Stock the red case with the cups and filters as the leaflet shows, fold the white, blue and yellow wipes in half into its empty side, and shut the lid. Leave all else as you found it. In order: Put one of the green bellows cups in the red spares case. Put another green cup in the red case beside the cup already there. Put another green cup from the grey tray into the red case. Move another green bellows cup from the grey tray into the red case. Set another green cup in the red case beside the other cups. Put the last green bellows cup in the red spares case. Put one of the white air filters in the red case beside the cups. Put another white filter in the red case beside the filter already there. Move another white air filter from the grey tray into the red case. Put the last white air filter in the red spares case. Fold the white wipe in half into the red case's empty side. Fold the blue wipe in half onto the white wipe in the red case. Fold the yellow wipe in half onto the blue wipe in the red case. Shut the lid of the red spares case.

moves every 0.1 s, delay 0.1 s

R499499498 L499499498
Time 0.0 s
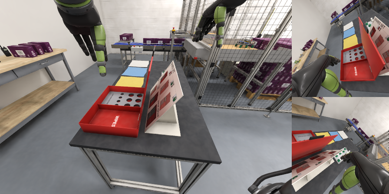C536 R556516358500600500471500596096t515488623i521606624m504606625r487607622l472604602e600502279 L468526324500600499530499404096t515512623i521394624m504394625r487393622l472396602e413501263 E483537

E508500
E527502
E556504
E587506
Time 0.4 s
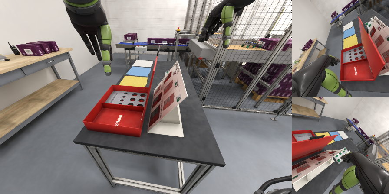C536 R563516354500600500477500597096t515488623i521606624m504606625r487607622l472604602e603502272 L474526326500600499524499403096t515512623i521394624m504394625r487393622l472396602e415501268 E486537

R499498499 L499499499 E616507
E639508
E654509
E659510
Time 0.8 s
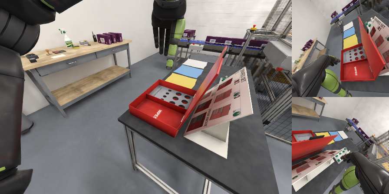C538 R617515308500600500527500596096t515488623i521606624m504606625r487607622l472604602e612501217 L525525326499600499474499403096t515512623i521394624m504394625r487393622l472396602e445500304 E515539

E657510
E645509
E624508
E597506
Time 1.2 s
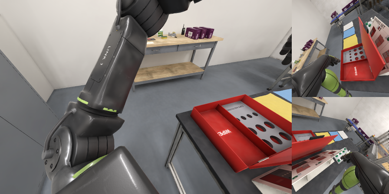C540 R641514219500600500580500559096t515488623i521606624m504606625r487607622l472604602e582500151 L580524290499600500420499440096t515512623i521394624m504394625r487393622l472396602e504499322 E553541

E564504
hold
hold
hold
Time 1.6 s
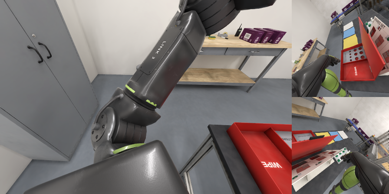C541 R634514181500600500593500536096t515488623i521606624m504606625r487607622l472604602e558500132 L594524266499600500407499464096t515512623i521394624m504394625r487393622l472396602e529499317 E569542

hold
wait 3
E493500
E473500
E442500
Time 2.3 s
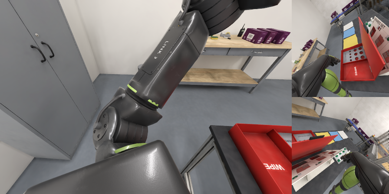C541 R633514180500600500594500535096t515488623i521606624m504606625r487607622l472604602e557500131 L594524265499600500406499465096t515512623i521394624m504394625r487393622l472396602e530499317 E570542

E408500
E380500
E362500
E356500
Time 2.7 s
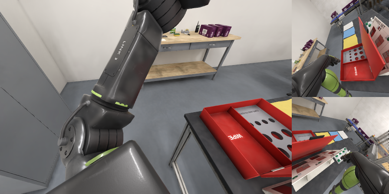C541 R642514226500600500578500563096t515488623i521606624m504606625r487607622l472604602e585500155 L577524294499600500423499436096t515512623i521394624m504394625r487393622l472396602e500499322 E551542

E362500
E380500
E408500
E443500
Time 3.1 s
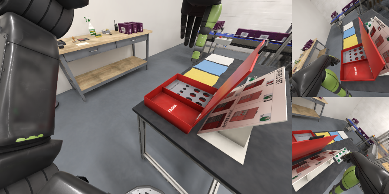C541 R618514306500600500528500596096t515488623i521606624m504606625r487607622l472604602e612500216 L527524326499600499472499404096t515512623i521394624m504394625r487393622l472396602e447499306 E516542

hold
hold
hold
hold
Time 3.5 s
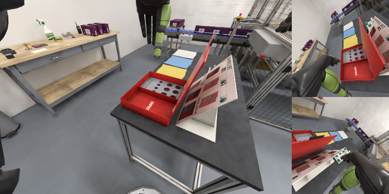C541 R601514328500600500509500600096t515488623i521606624m504606625r487607622l472604602e612500238 L507524330500600499491499400096t515512623i521394624m504394625r487393622l472396602e433499294 E505542

hold
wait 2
B500502498
B500507495
B499514491
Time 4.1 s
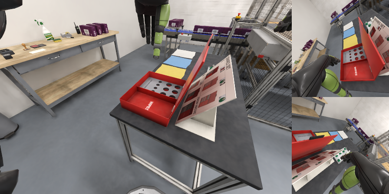C541 R600514328500600500509500600096t515488623i521606624m504606625r487607622l472604602e612500239 L507524330499600499492499400096t515512623i521394624m504394625r487393622l472396602e432499294 E505542

B499519487
B499525483
B499530480
B499536476
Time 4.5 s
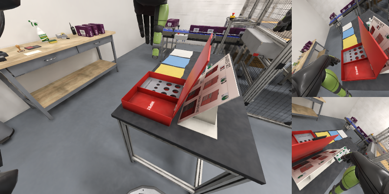C541 R600514328500600500509500600096t515488623i521606624m504606625r487607622l472604602e613500239 L506524330500600499492499400096t515512623i521394624m504394625r487393622l472396602e432499293 E505542

B500540472
B500545468
B499549466
B499554463
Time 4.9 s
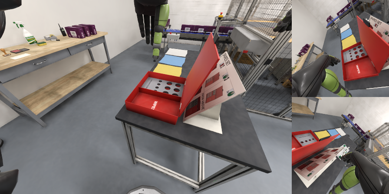C541 R600514328500600500509500600096t515488623i521606624m504606625r487607622l472604602e614500240 L506524330499600499492499400096t515512623i521394624m504394625r487393622l472396602e433499293 E505542

B500557461
B500561458
B499564457
B499566455
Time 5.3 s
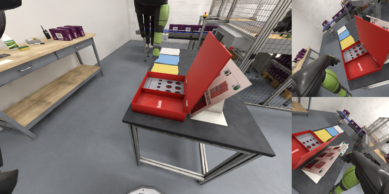C541 R600514328500600500509500600096t515488623i521606624m504606625r487607622l472604602e615500241 L506524330500600499492499400096t515512623i521394624m504394625r487393622l472396602e434499293 E505542

B500569453
B500570451
B500572450
B500573450
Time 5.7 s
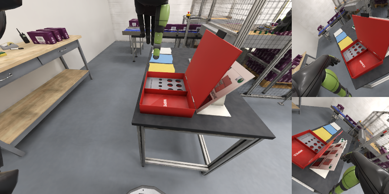C541 R600514328500600500509500600096t515488623i521606624m504606625r487607622l472604602e615500241 L507524330499600499492499400096t515512623i521394624m504394625r487393622l472396602e435499293 E505542

B500574450
B500573450
B501572450
B501572450
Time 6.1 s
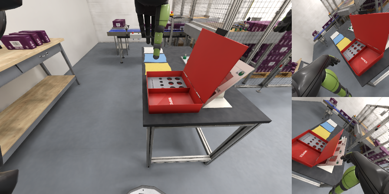C541 R600514328500600500509500600096t515488623i521606624m504606625r487607622l472604602e616500241 L507523330500600499492499400096t515512623i521394624m504394625r487393622l472396602e435499293 E505542

B500571451
B500569453
B500566455
B499563456
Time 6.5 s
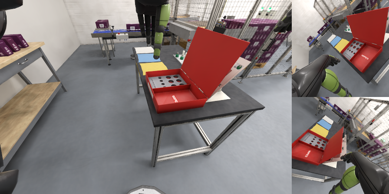C541 R600514328500600500509500600096t515488623i521606624m504606625r487607622l472604602e612500239 L507524330500600499492499400096t515512623i521394624m504394625r487393622l472396602e433499294 E505542

B499560459
B500557461
B500553463
B499549466
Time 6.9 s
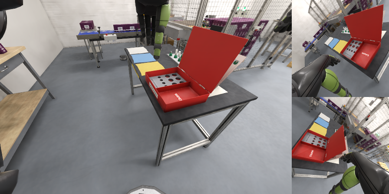C541 R601514328500600500509500600096t515488623i521606624m504606625r487607622l472604602e615500240 L507523330500600499492499400096t515512623i521394624m504394625r487393622l472396602e435499293 E505542

B499545470
B499540473
B499535476
B499529480
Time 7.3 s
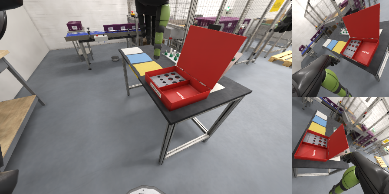C541 R601514328500600500509500600096t515488623i521606624m504606625r487607622l472604602e614500239 L507524330500600499492499400096t515512623i521394624m504394625r487393622l472396602e435499293 E505542

B500524483
B500518487
B500513491
B499507495
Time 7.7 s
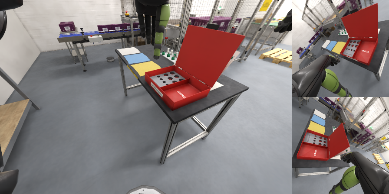C541 R600514328500600500509500600096t515488623i521606624m504606625r487607622l472604602e613500239 L507524330500600499492499400096t515512623i521394624m504394625r487393622l472396602e434499294 E505542

B500503498
B502504497
B504509494
B506514490
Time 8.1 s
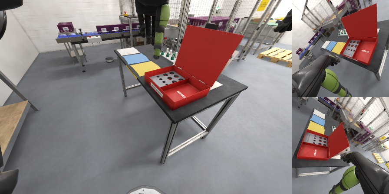C541 R600514328500600500509500600096t515488623i521606624m504606625r487607622l472604602e612500239 L507523330499600500492499400096t515512623i521394624m504394625r487393622l472396602e432499294 E505542

B508520486
B511525482
B513530479
B515534475
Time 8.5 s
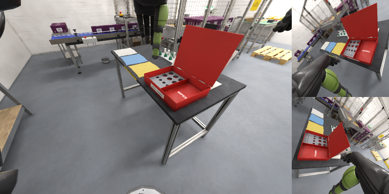C541 R600514328500600500509500600096t515488623i521606624m504606625r487607622l472604602e613500239 L506523330500600499492499400096t515512623i521394624m504394625r487393622l472396602e433499293 E505542

B517538472
B519542469
B521546466
B523550464
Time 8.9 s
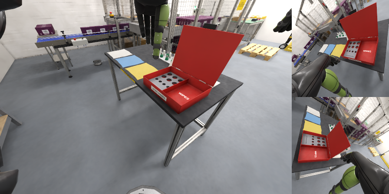C541 R600514328500600500509500600096t515488623i521606624m504606625r487607622l472604602e613500239 L506524330499600499492499400096t515512623i521394624m504394625r487393622l472396602e433499292 E505542

B524553462
B525557459
B527559457
B529562455
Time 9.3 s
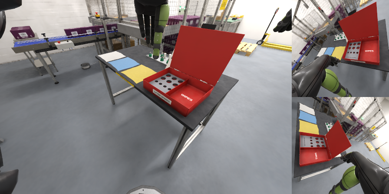C541 R600514328500600500509500600096t515488623i521606624m504606625r487607622l472604602e614500239 L507524330500600499492499400096t515512623i521394624m504394625r487393622l472396602e434499291 E505542

B529563454
B530564453
B531566452
B531567450
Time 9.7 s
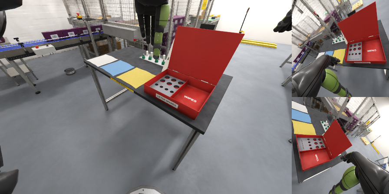C541 R600514328500600500509500600096t515488623i521606624m504606625r487607622l472604602e615500239 L507523330500600499492499400096t515512623i521394624m504394625r487393622l472396602e435499291 E505542

B531567450
B531567452
B532567451
B531566452
